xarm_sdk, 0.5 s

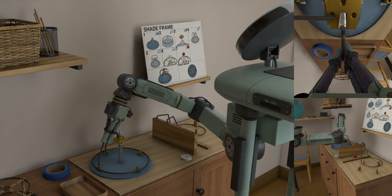R 670 316 148, -6 45 -89, -99 -13 -1, 4. Camera -608 977 761, 79 -53 -29, -56 -83 1
arm.set_servo_cartesian([669.8, 315.9, 148.4, -179.6, 27.0, -82.1])
arm.set_gripper_position(28)

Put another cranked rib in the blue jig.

arm.set_servo_cartesian([669.8, 316.0, 136.6, -179.6, 27.0, -82.1])
arm.set_gripper_position(0)
